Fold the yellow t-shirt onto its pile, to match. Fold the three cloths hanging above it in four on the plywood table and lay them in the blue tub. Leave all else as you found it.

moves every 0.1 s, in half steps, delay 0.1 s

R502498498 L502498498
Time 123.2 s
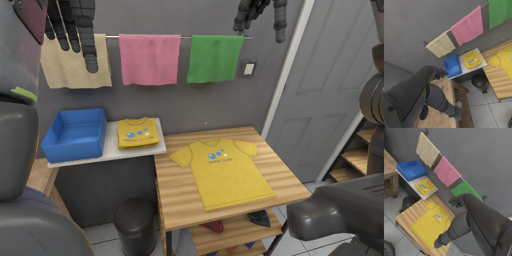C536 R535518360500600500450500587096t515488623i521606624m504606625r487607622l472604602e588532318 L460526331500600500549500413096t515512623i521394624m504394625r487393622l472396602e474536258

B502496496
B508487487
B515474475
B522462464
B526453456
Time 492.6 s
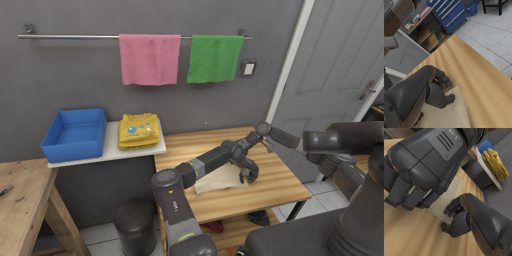C536 R568680432495599510403498475021t515528624i521564626m504563625r488564622l473566609e643627378 L575680401502600500403502475020t515471624i521437625m504435625r487435621l472434610e490631348

Rt500504500i500494500m500495500r500495500l500495500 Lt500496500i500505500m500504500r500504500l500506500
Rt500504500i500494500m500495500r500495500l500495500 Lt500495500i500505500m500504500r500504500l501506500
Rt500504500i500494499m500495500r500495500l500495500 Lt500495500i500505500m500505500r500504500l501506500
Rt500504500i500494499m500495500r500495500l500495500 Lt500495500i500505500m500505500r500504500l500506500
Rt500504500i500494500m500495500r500495500l500495500 Lt500494499i500506499m500505500r500504500l500506499
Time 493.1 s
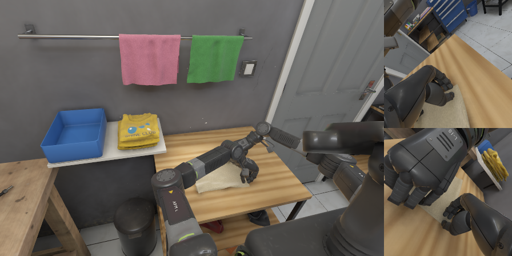C536 R568680432495599510403498475006t515534624i521555625m504555625r488555622l472557609e643627378 L575680401502600500403502475007t515466625i521445626m504442625r487441621l473444610e491631348

Rt500505500m500495500r500495500l500495500 Lt500493499i500507499m500505500r500505500l500506499
Rt500505500i500493499m500494500r500495500l500495500 L498502498t500493499m500505500r500505500
Rt500506499r500495500l500496500 Li500507498m500505500r500505500
Rt500506500 Lt501494500m500506500r500505500
Rt500506500m500498499 Lt501494500m500507499r500505500
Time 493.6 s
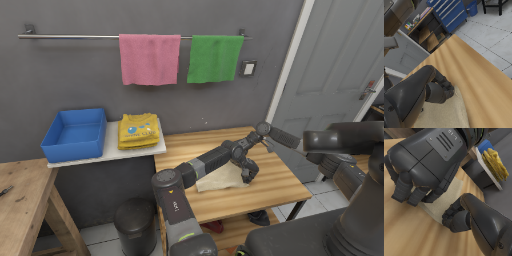C536 R568681432495599510403498475000t515538625i521548625m504549626r488548622l472550609e643627378 L575680401502600501403502476000t514461625i522451625m504447626r487449621l472451609e491631348

Rt500507500 L498502498t501493499
Rt500508499 Lt501490497i499504499m501505498
Rt501510496i499497499m500497498 Lt503478491i498510496m501507496
Rt502521491i499491496m501494497 Lt504468485i497516493m501510494
R498500498t504530485i498485493m501491495 Lt505467484i497516492m501511494
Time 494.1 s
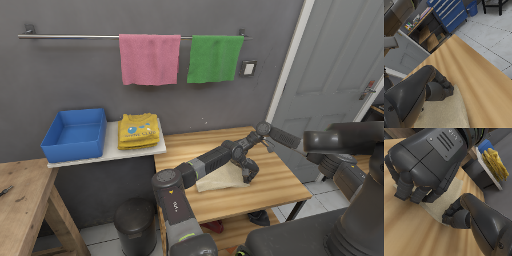C536 R568680432496599510403498476000t515542625i521549625m504547625r488547622l472549609e643627378 L575680401502600501403502476000t513457625i522452625m503450626r487453621l472451609e491632348

Rt504530485i498484493 L498500498t506470486
hold
Ri498483492 L498500498t506477488i497513494
hold
R500500498
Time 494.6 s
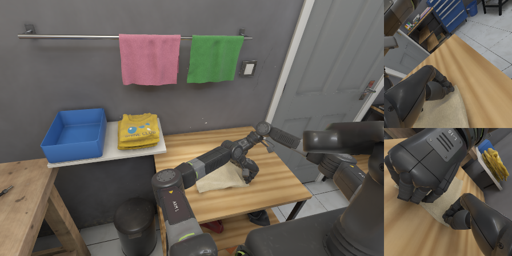C536 R568681432496599510403498475000t513546623i521549625m502546625r488547622l472549609e643627378 L575681401502600501403502476000t513449622i522454624m502452626r487453621l472451609e490632348

Lt506477488
R500502498
hold
hold
hold
hold
hold
R500500498
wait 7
R498494498 L496494497
R498486498 L496486497
R492476497 L492476497
R489468494 L491468494
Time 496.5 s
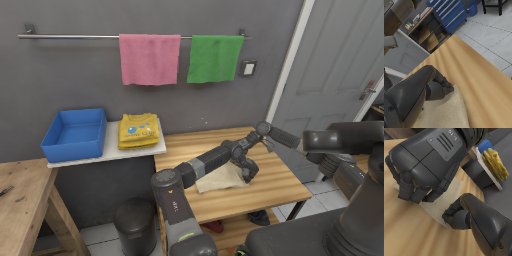C536 R568680432496599510403498476000t513547623i522549625m502546625r488547622l472549609e643627378 L575680401502600500403502476000t512449622i521453624m502452626r487453621l472451609e490631348

R487472494 L489472494
R489478494 L489480494
hold
Rt502496501i499501500m502504500r500504500l500503500
R498498498 Lt502508502i500496501m502498500r500496500l500496500
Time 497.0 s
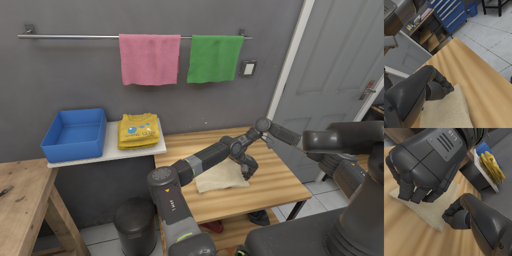C536 R566674431496599510403498475000t513547623i522549625m502546625r488547622l472549609e643625379 L573674400502600501403502475000t512449622i521453624m502452626r487453621l472451609e488629348

Rt501497500m501503500l500503500 Li501496501
Rt501506498i500495499m500500499 Lt501507501
R496498497t501504499i500497499m499500500r500501500l500501500 L496498497t501507501i502497501m500499500l500498501
R491498496t501495500i500506501m500508501r499508501l499507501 L491498496t500514502i502491503m499492501r500492501l499493502
R483498493t500480501i501518502m500520503r499519501l499517501 L481498494t499526502i503480503m499484501r500483501l499483501
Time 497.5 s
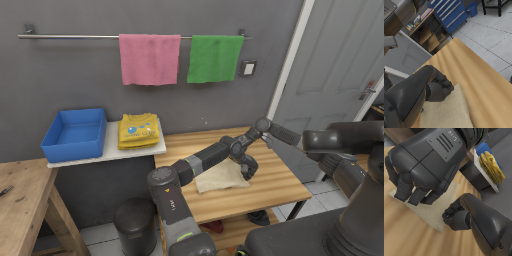C536 R565674431496599510403498475000t514544624i522552626m503550625r488551622l472553609e642625379 L573675400502600500403502475000t513452622i523451625m503450626r487449621l472446609e487629348

R473498491t501476501i502523500m500521501r500523501l500520500 L471498493t500530501i501475501m498477502r500480501l499479500
R463500489t500478500i500520499m500519500r501515499l501518499 L465498492t500521499i499482499m500480500r501487499l501482499
R462500487m500510498r501508499l501511499 L463500489t501511500i499488498m501488499r501491499l501489499
R464500487i498504499r500505499l501506499 L463500489i498494498r500493499l501495499
R464498487m501502499 L463500491i498498499
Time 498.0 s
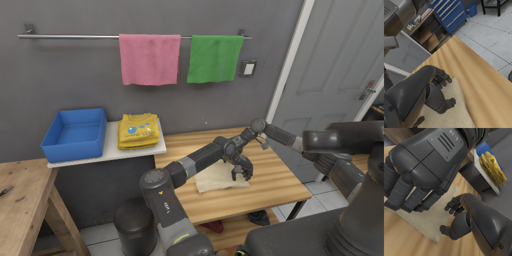C536 R559675429496599510403498476042t514518624i522576626m503575626r488574622l472577610e638625380 L566675399502600501403502476043t513483623i524424627m502424627r488428622l472423610e482630345

R462500487l500501500 L463500491t501500500
R461500489500500500500 L463500491t501499500
R463500489e470494507 L463498489m501500499
R462498487 L463498491i499501499
R466498488 L465500492e474494487
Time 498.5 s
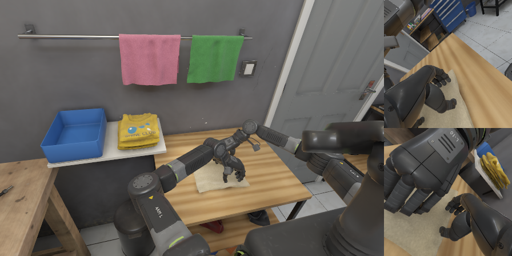C536 R548675426496599509403498475046t514516624i521577626m504577625r487578622l472579609e631625381 L555675397502600501403502475046t514484624i522423626m504423625r487423621l472421609e473630340

R472498489500500500500 L473500493
R481498492 L479498494
hold
R496498497
hold
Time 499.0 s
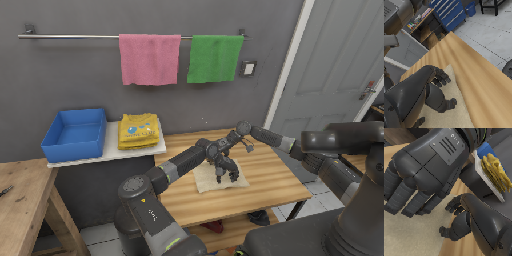C536 R542675425496599509403499475046t514516624i521577626m504577625r487578622l472579609e627625382 L550675395502600501403502475045t514484624i521424625m504423625r487423621l472421609e469630338

hold
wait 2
R502498498
hold
R502498498
hold
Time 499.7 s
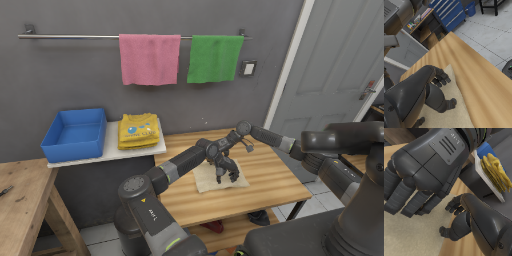C536 R543676425496599509403498476046t514516624i521577626m504577625r487578622l472579609e628625382 L550675395502600501403502475045t514484624i521424625m504423625r487423621l472421609e469630338

hold
L500500498
R500500500 L498502502
R498504500498500500500 L493504505
R498512500 L489510506
R498516502498500500500 L489518504
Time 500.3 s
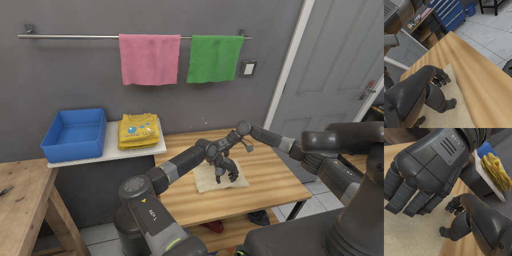C536 R542676425496600508403498475046t514516624i521577626m504577625r487578622l472579609e627626381 L549676396502600501403502476045t514484624i521424625m504423625r487423621l472421609e469630338

R500516502 L493518503
R498512498 L498514500
R500506498
hold
hold
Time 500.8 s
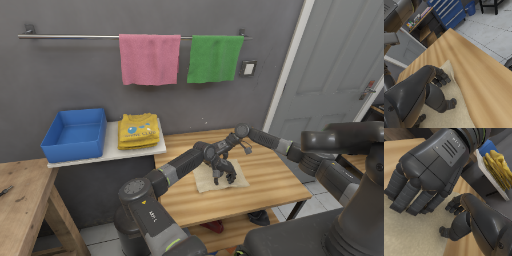C536 R542680426496600508403498476046t514516624i521577626m504577625r487578622l472579609e625628381 L548680397502600500403502475045t514484624i521424625m504423625r487423621l472421609e469632338

L500498498
hold
R500500498 L500500498
R500502498 L500502498
R500504498 L500504498
R500504498 L500506498t501500500
Rt501501501 Lt501500501
Lt501499501
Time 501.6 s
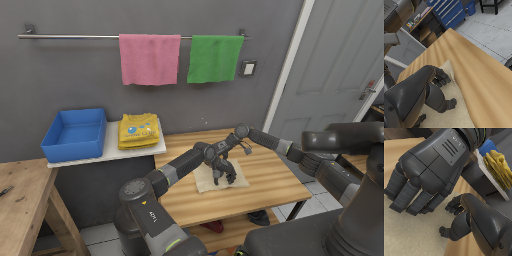C536 R542681426496600508403498476046t514516624i521577625m504577625r487578622l472579609e625628381 L548680397502600501403502475045t514484624i521424625m504423625r487423621l472421609e470632338

hold
Lt502499500
Rt501504500i500497500m500498500r500497500l500498500 Lt501497500i500502500m500502500r500503500l500504500
Rt501506500i500495500m500496501r500495500l500495500 Lt501495500i500504500m500505500r500505500l500506500
Ri500495500r500495500 L500504498i500504500l500506500
Rt500506500i500495500m500495500r500495500l500495500 Li500504500m500505500r500505500l500506500
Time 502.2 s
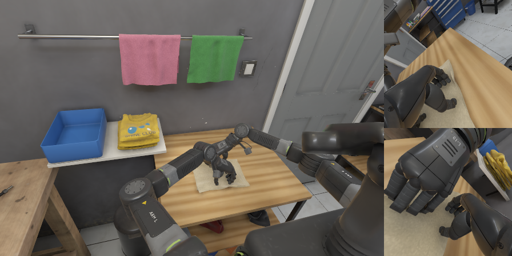C536 R542681426497600508403499476041t515518625i521574625m504575626r487574622l472576609e625628381 L548680397501600501403502475042t515483624i521426625m504426625r487426621l472425609e470632338

Rt500506500i500495500m500494500r500495500l500495500 Lt500495500i500504500m500505500r500505500l500506500
R500502498t500506500i500495500m500494500r500495500l500495500 Lt500495500i500504500m500505500l500505500
Rt501507500i500494500m500495500r500495500l500495500 L501504496t500494500i500504500m500505500r500505500l500505500
Rt501507500i500494500m500494500r500495500l500495500 Lt500494500i500504500m500505500r500505500l500505500
R501504496t501507500i500494500m500494500r500495500l500495500 Lt501493499i500504500m500505500l501505500
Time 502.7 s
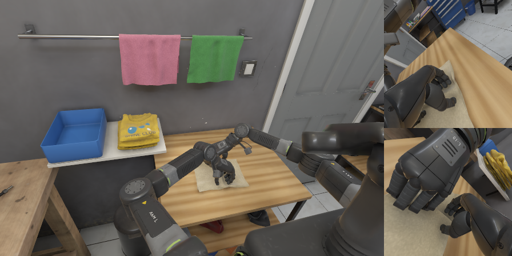C536 R542680426497600508403499476028t514523625i521566626m504567626r487566622l472569609e625628381 L548680397501600501403502475032t514479625i521432625m504434625r487433621l472434609e470632338

Rt501508500i500494500m500494500r500495500l500495500 L500504498t501493499i500504500m500505500r500505500l501505500
Rt501508499i500494499m500494499r500495500l500495500 Lt501493500i500504500m500505500r500505500l500505500
R500504498t501508499i500494500m500494500r500494500l500495500 Li500504500m500505500r500505500l500505500
Rt501508499i500494500m500495500r500494500l500494500 Lt500495500i500504500m500505500r500505500l500505500
Ri500495500m500495500r500494500l500494500 Lt500494500i500505500m500505500r500505500l500505500
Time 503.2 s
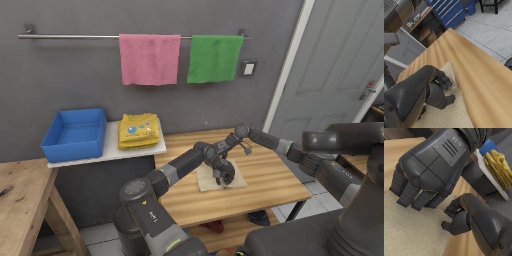C536 R542680426497600508403499476011t514532625i521558625m504558625r487559622l472561609e625628381 L548680397502600501403502475019t515473625i521437625m504440625r487440621l472441609e470632338

Rt500506500i500493500m500494500r500494500l500494500 Lt500493500i500505500m500505500r500505500l500505500
Rt500506500i500493499m500494500r500494500l500494500 Lt500493500i500505500m500505500r500505500l500505500
Rt500503499i500492498m500494499r500494500l500494500 Lt500492500i500505500m500505500r500505500l500505500
Rt500506499i500496499m500498499r500495500l501495500 Lt500491499i500506500m500506500r500505500
R502504498t501517494i499490496m500495497 Lt501496499i500507500m500506500r500505500
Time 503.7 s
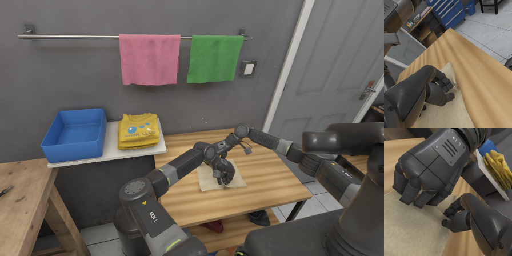C536 R542680425496600508403498476002t515534626i522552626m504551626r487549622l472551610e625628381 L548680397502600501403502475007t514467626i521443626m504448626r487448622l472449609e470632338

Rt503528489i498485494m500493496 Li500508499m500505499
Rt504535484i498481492m500490495 Li500509498
Rt504533485m501491495 Lt502482495i499508497m500504498
Lt503471490i499512495m501506496
Lt504463484i498515492m501509494
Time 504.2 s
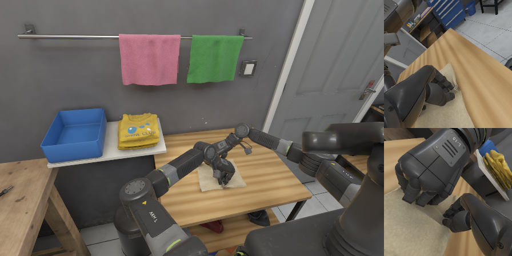C536 R542680425496600508403498476000t514538625i519551626m503550625r487547622l473549609e625628381 L548680397502600501403502476002t514467625i521449626m504451626r487452622l472451609e470632338

Ri500482492
Lm501510495
Li494513494
Li494511495
hold
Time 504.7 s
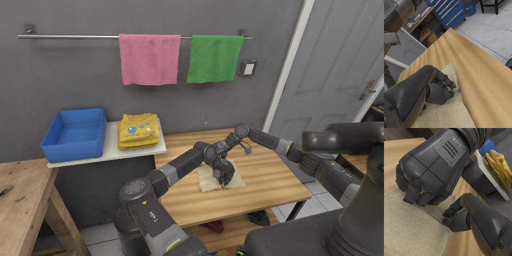C536 R542680426496600508403498476000t515538625i521551626m505551626r487547622l473549609e625628381 L548680397502600501403502475000t514463625i526452625m503451626r487452622l472451609e470632338

Li494512494
L499506496
hold
Li493511495
hold
Li494512494
Li496514493
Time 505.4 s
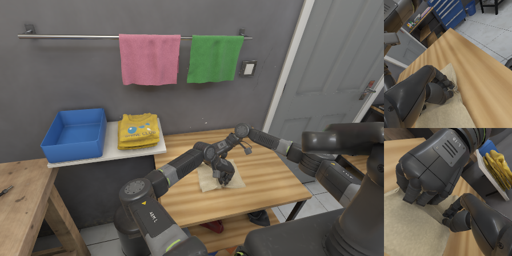C536 R542680425496600508403498476000t515538625i521551626m505551626r487547622l473549609e625628381 L548680397502600501403502475000t514463625i525451625m503451626r487452622l472451609e470632338

hold
hold
L499504496
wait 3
R500492500 L501494496498500502500
R500478500 L501480496
R500458502 L505460497
R502444502500498500500 L505446497
R502436500 L507438497
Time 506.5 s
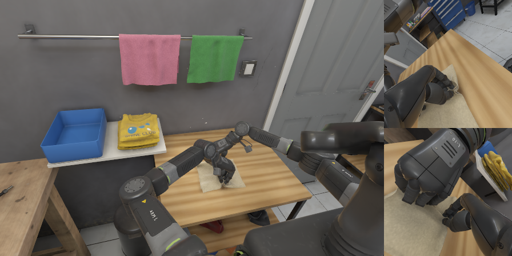C536 R542675426496600508403498475000t515538625i522551626m505551625r487547622l473549609e625625382 L548675397502600500403502475000t514462625i524450625m503451626r487452622l472451609e470629339

R504436501 L509438497
R506436503 L510438500
R508438503e503464505 L512440500
R511438504 L516442501500498502500
R518442503 L518444501e513464517
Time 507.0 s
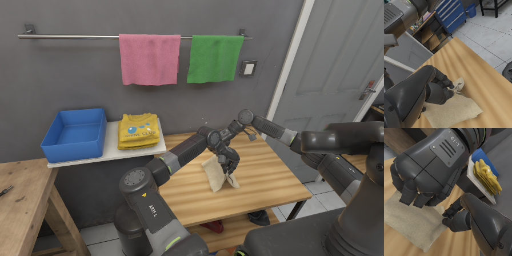C536 R543661426496600507403498475000t515539625i522551626m505551625r487547622l473549609e626619383 L550661398502600500403502475000t514462625i524450625m503451626r487452622l472451609e471623341

R518452503 L518454501
R513464504 L512466500
R508478501 L508482499
L503492496
L501498496
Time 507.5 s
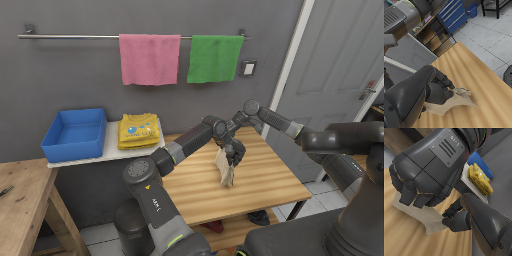C536 R546651427496600507403498475000t515539625i522551626m505551625r487547622l473549609e629614383 L554651399501600500403501475000t514462625i524450625m503451626r487452622l472451609e473617344

hold
hold
hold
hold
hold
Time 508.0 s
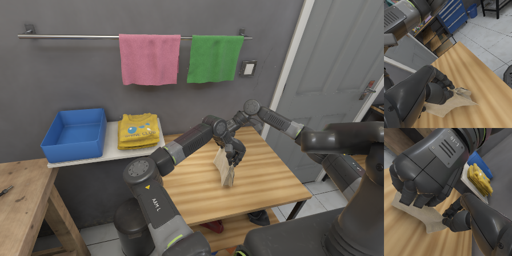C536 R546651427496600507403498475000t515539625i522551626m505551625r487547622l473549609e629614383 L554651399501600500403501475000t514462625i524450625m503451626r487452622l472451609e473617344

hold
hold
hold
hold
hold
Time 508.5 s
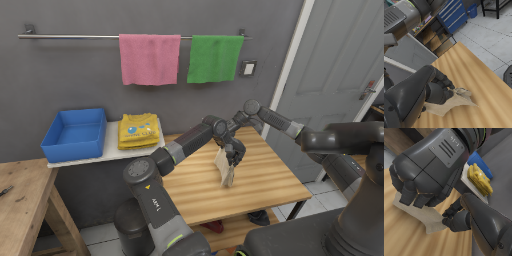C536 R546651427496600507403498475000t515539625i522551626m505551625r487547622l473549609e629614383 L554651399501600500403501475000t514462625i524450625m503451626r487452622l472451609e473617344

hold
hold
hold
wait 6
R492504497503500496500 L493506495501500496500
R485512493503500494500 L483516493501500494500
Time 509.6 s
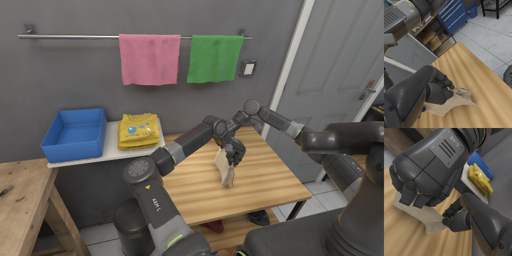C536 R546652427497600508403499475000t515539625i522551626m505551625r487547622l473549609e628613383 L553651399502600500403502475000t514462625i524450625m503451626r487452622l472451609e473618344

R474522489504500491500 L473526491502500490500
R466530486504500487500 L465530490502500486500
R462532485504500487500 L462534487503500484500
R464532487504500487500 L461534489504500487500
R463532489504500487500 L461534489504500487500
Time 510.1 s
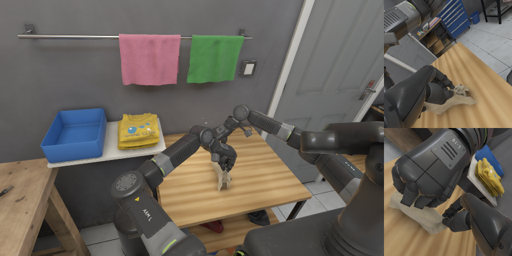C536 R538659424508599511404510475000t515539625i522551626m505551625r487547622l473549609e619614383 L545660397513599503404513475000t514462624i524450625m503451626r487452622l472451609e464627335

R464532487504500487500 L464532487504500487500
R462532487505500485500 L462532487503500484500
R464532487505500485500 L463532489503500484500
R462532487504500487500 L461534489504500487500e477528459
R464532487504500487500 L461534489504500487500e479526460
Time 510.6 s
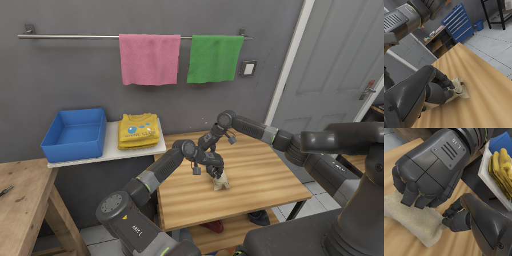C536 R530668422520597514406523476000t515539625i522551626m505551625r487547622l473549609e608615382 L536667394525597506406525476000t514462624i524450625m503451626r487452622l472451609e458634327

R462532487505500485500 L462532487503500484500e483528460
R461532489505500485500 L462532487503500484500
R459528489505500485500 L461528489505500485500
R461526489504500487500 L461526489504500487500
R468520488504500489500 L467520490502500488500
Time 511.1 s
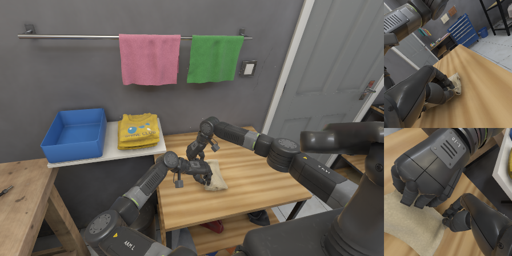C536 R519676420533593517410536477000t515539625i522551626m505551625r487547622l473549609e589616376 L526676392538592510411539477000t514462624i524450625m503451626r487453622l472451609e454642316

R477512490503500492500 L477512492501500492500
R491504494 L489504494
L498502498
hold
hold
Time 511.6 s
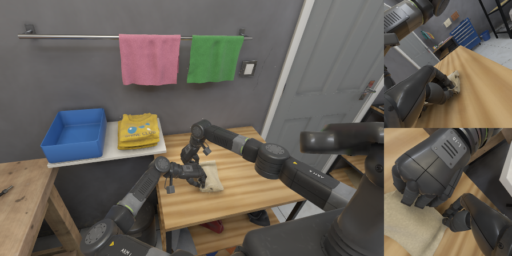C536 R515679418537591518412541477000t515539625i522551626m505551625r487547622l473549609e575616368 L522678391542590511413543477000t514462624i525450625m503451626r487453622l472451609e452645312

hold
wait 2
R505498497
hold
hold
R504498499
